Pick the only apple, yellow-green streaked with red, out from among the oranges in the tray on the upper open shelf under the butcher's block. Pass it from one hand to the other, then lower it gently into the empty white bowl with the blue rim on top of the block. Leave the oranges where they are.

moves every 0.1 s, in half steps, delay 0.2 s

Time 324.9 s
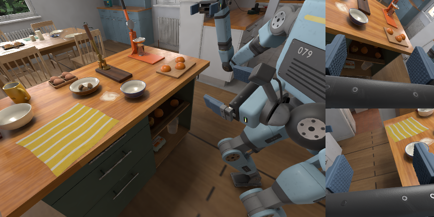C540 R540531461430508429429507570094e609620502 L531552329443507582574461555094e601578206

hold
R500506500 L500506500
R500520500e500520498 L500520500e500518500
R500536500e500536502 L500536500e500536500
R498544500e500544502 L500544500e500546500
R500544500e500544500 L500544500e500544500
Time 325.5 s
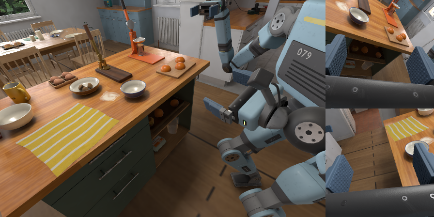C540 R540535461430508429429507570094e609625502 L531556329443507582574461555094e601582206

R502538500e497538504 L500538500e498540500
R500524500e495524505 L500522500e498528502
Le498510502
hold
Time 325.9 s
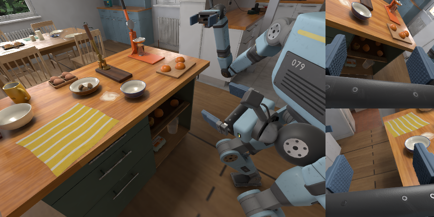C540 R540543461431508429429507570094e609633502 L531564329443507582574461555094e601591206

hold
hold
R500500500
R501504496502498498500
R500514488505496497500
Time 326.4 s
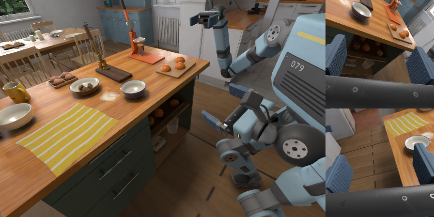C540 R540543461431508429429507570094e609633502 L531564329443507582574461555094e601591206

R498526477507492493500
R498536469512488492500
R499546465516486489500
R498560459519482486500
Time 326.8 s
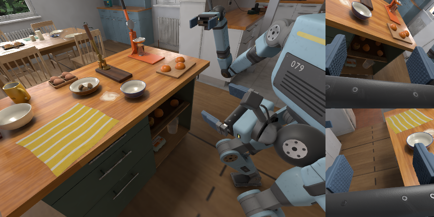C540 R540547457434513426426507567094e610632503 L531564329443507582574461555094e601591206

R497570453522480484500
R498580451524480484500
R500588451524478484500
R499594455524478482500
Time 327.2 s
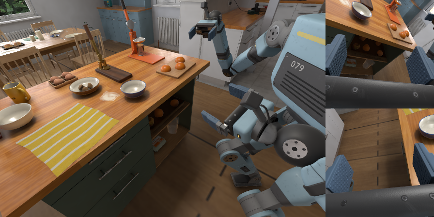C540 R539561447447532421418506557094e614631506 L531564329443507582574461555094e601591206

R496598458524480482500e513498507
R497602465522482484500e515504499
R496604469515494489500
R491602476507516497500
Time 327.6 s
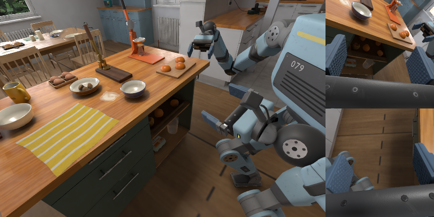C540 R539582437465551421411507544094e617631507 L531564329443507582574461555094e601590206

R489600482500530502500
R489602485497532504500
R489604492499530504500e588546438
R491606496499526504500e584538435
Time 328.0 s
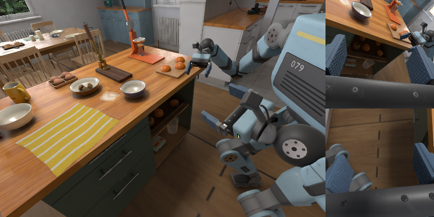C540 R537605432457555428417508555094e633640498 L531564329443507582574461555094e601590206

R490604500499524504500e580530437
R489604502497524504500
R489604502497524504500
R491606502500524502500
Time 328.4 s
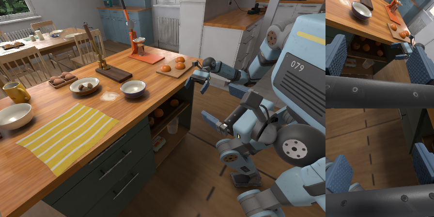C540 R535626431444553436428506569094e647646487 L531564329443507582574461555094e601590206

R491606504500524502500
R491606504500522502500
R487604505499524504500
R478602508497528504500
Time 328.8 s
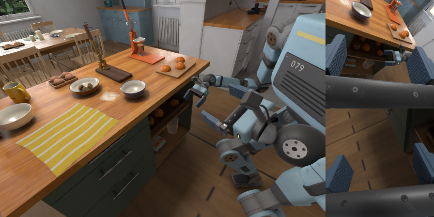C540 R532652432431550448443506582094e662650470 L531564329443507582574461555094e601590206

R467598514497530504500
R455592522500530502500
R443584527500528500500
R430572533502518498500
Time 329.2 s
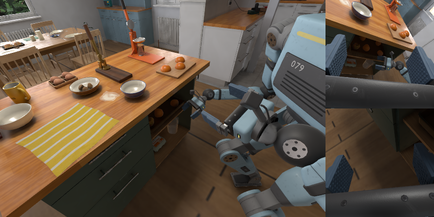C540 R526674435420547463461506592094e662654455 L531564329443507582574461555094e601590206

R421556537505512495500
R412540543505510495500
R408528543503508495500
R405516546505508493500
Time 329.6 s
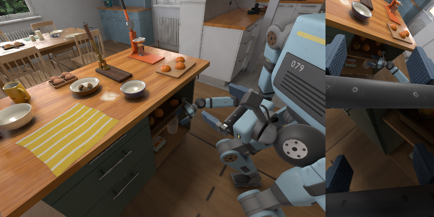C540 R511689442417550475473505596094e646658450 L531564329443507582574461555094e601590206

R405508546505508493500
R410502543503508495500
R418500541503508496500
R427500536503506496500
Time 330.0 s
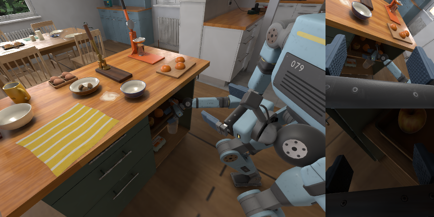C540 R492693451418553480478503598094e630659451 L531564329443507582574461555094e601590206

R437500530503504496500
R446500526503504496500
R457500520502504498500
R468500516502504498500
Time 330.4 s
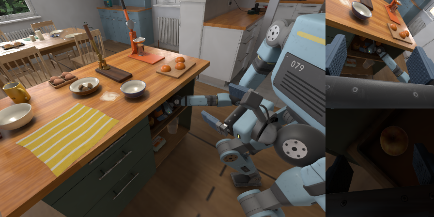C540 R474693459419556485483501599094e609656453 L531564329443507582574461555094e601590206

R480500510
R491500504
R498500502e496500491
R500500500e498502491
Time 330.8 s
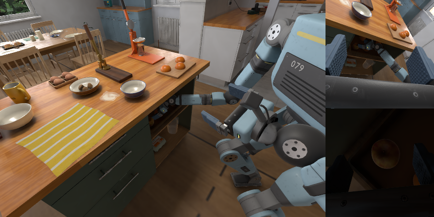C540 R468693462419557488485500599094e604654454 L531564329443507582574461555094e601590206

hold
R498504500500498498486
R494512501502494498500
R490522500505488497500
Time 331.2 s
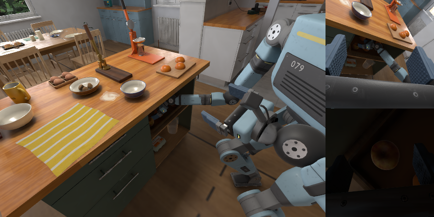C540 R468693462419557487485500599094e603654453 L531564329443507582574461555094e601591206

R486532499507484495500
R482538500507480495500
R482544500507476493500
R481544502507478493500
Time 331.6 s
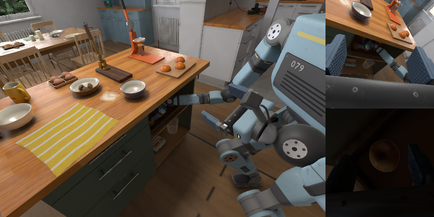C540 R465699462422560482475497597080e597651459 L531564329443507582574461555094e601591206

R482546500505484495500
R480544496502492498500
R483540494
R485534495
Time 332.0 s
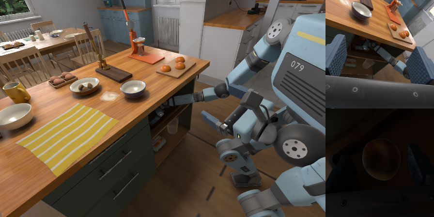C540 R461709462428564474462494592080e587646462 L531564329443507582574461555094e601591206

R489526496
R493516496
hold
hold
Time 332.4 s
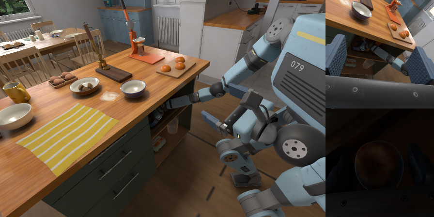C540 R458716461428564474461494592080e580643459 L531564329443507582574461555094e601591206

hold
R500502500500498498460
R500502500500498498460
R500500502500500500460
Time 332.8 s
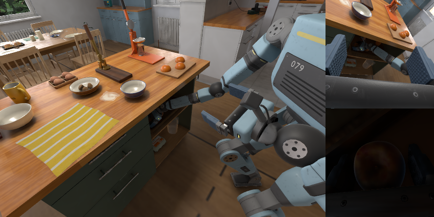C540 R457716461428564474461494592080e580642459 L531564329443507582574461555094e601591206

R500500500500502500460
R500500500500500500490
R500500500500500500490
R500500500500500500490
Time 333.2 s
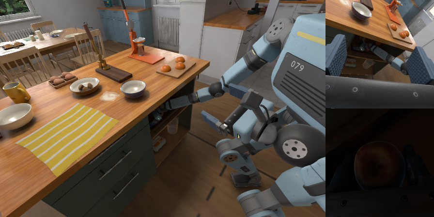C540 R457716461428565474461494592067e579642459 L531564329443507582574461555094e601590206

hold
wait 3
R504486501500498502500
R510470502500496502500
R515452505499494504500e541518518
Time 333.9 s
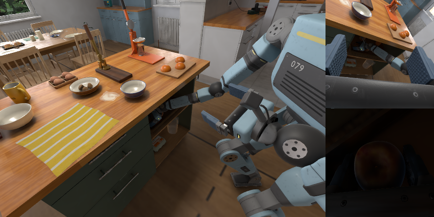C540 R458716461428564474461494592067e581643460 L531564329443507582574461555094e601591206

R520440504497492504500e547518522
R529430496497490505500e558520528
R540426482498488508500e568522528
R554444456504488513500e580528510
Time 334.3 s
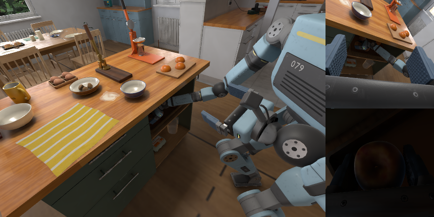C540 R461707462428563470457494590067e588646463 L531564329443507582574461555094e601590206

R562466435509490518500e586532491
R566482417508492520500e584532476
R563488411508492520500e578528467
R557484409509494518500
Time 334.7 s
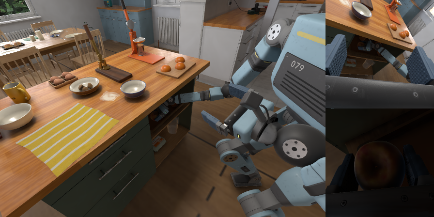C540 R474694451424556466450485586067e610654464 L531564329443507582574461555094e601590206

R553478409509494516500
R549472408509494516500
R547466407507494516500
R540460412505492513500
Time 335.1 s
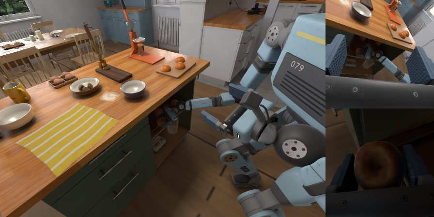C540 R485691434420549466449474582067e621657457 L531564329443507582574461555094e601590206

R533456417504486511500
R525458425498476510500
R521462435494468509500
R518460438492464509500e470484578
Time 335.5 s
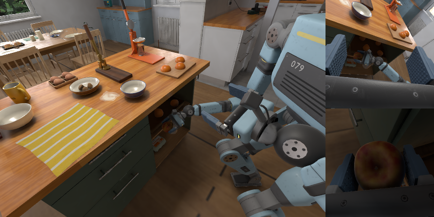C540 R494682414417542463447465577067e631659447 L531564329443507582574461555094e601590206

R517456436493462507500e461482574
R518448432493462507500e452480564
R516442430493462507500e449482549
R513434425493462507500e445484530
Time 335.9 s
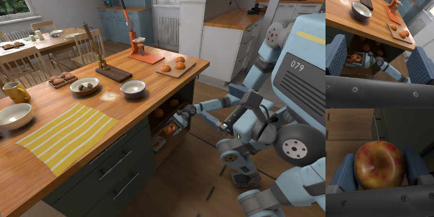C540 R498673399427535441431464563067e626657461 L531564329443507582574461555094e601590206

R512426421493462507500 L500502500
R512424421492462509500 L497504495499500496500
R512422419492464509500 L493508493500500490500
R512420419493464507500 L490514490499500484500
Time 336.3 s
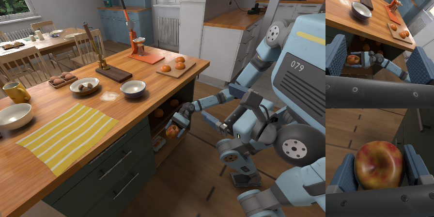C540 R502657380448527419417462541067e611653468 L531564329443507582574460555094e601590206

R512422419495462507500e433488470 L487520485498500481500
R512422421494462509500 L482524478496502477500
R512422421492464509500 L479530473498502471500
R514422421493464507500 L476536469498500467500
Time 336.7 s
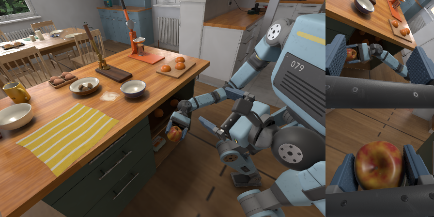C540 R505640362471520407411459519067e597650462 L528568327445515582568452555094e602584204

R512422421493464507500 L475542464496502467500
R512422421493464507500 L475542462496502469500
R513424423495464507500e434472434 L477542461498502469500
R515426427495466507500 L479540463497502473500
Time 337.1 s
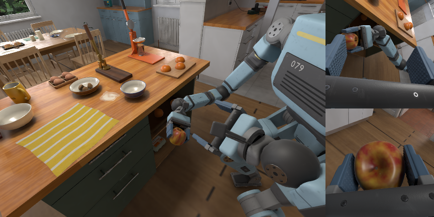C540 R508623345496514401411454497067e581645450 L523576319452530582556438555094e604580202

R514428429493468507500 L480536467496502477500
R511436437493470507500 L483530472498500479500
R509444445495474505500 L485526474500500482500
R509452453497478505500 L488522479498500487500
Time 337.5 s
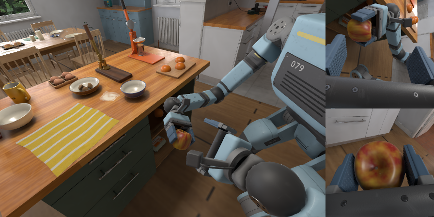C540 R511607329522509403417449477067e568638436 L518585312460540582543429556094e605581201

R508460461497482505500 L493516484498500491500
R506468471497486504500 L496508491499500494500
R504476478498490502500
R500488488
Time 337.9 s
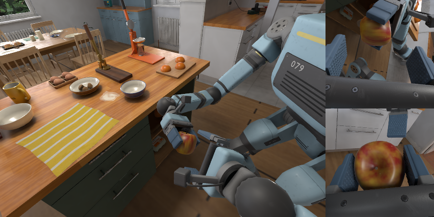C540 R513598319537508407424445465067e561631427 L516589307464544582536426556094e605581201

hold
R500498500
hold
L500502502
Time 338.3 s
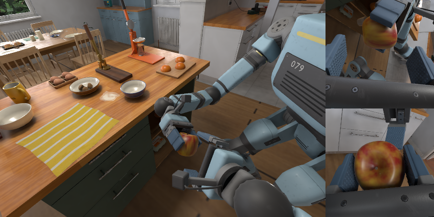C540 R513595316539508408426444463067e560630425 L516589307464544582536425556094e605582201

L496506511
L489512524
R500500500500498500500 L485518536
L482520541
L482520539
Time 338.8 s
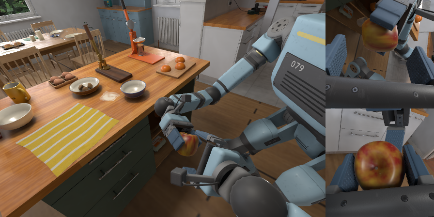C540 R513595316539508408425444463067e560630425 L515590310464544582536425556094e603583203

L485518534e469506520
L489514526
L492510519498500502500
L498506512
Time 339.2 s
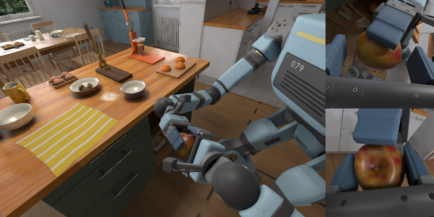C540 R513595316540508409426444463067e560629425 L510595319464544582536425556094e594586208

L499502504500500500500
hold
hold
L500500500500500500460
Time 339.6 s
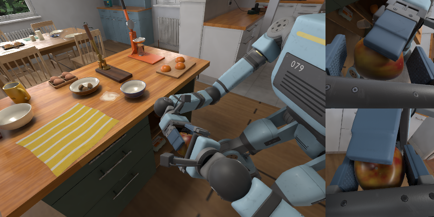C540 R513595316540508409426444463067e560629425 L510596321464545582536426556094e593586209

L500500500500500500460
L500500500500500500460
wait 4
L500498500500500500460
L500498500500500500490
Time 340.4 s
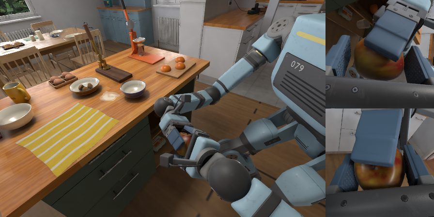C540 R513595316540508409426444463067e560629425 L510596321464545582536426556067e593586209

L500500500500500500490
L500500500500500500490
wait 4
R500500500500500500516
hold
hold
hold
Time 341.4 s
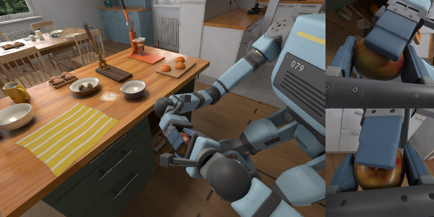C540 R513595316540508409426444463079e560629425 L510596321464545582536426557066e593586209

R496500509
R491498523
R484496538
R478494551
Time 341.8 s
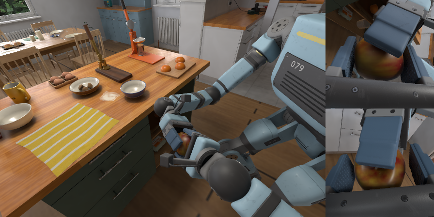C540 R512595318540508409426444463083e559629426 L510596321464545582536426556066e593586209

R465494560e494496529 L497498505498500502500
R452490566 L487498514493500503500
R436488563505502495500 L476498526489500504500
R420484553513506486500 L466498536485500505500
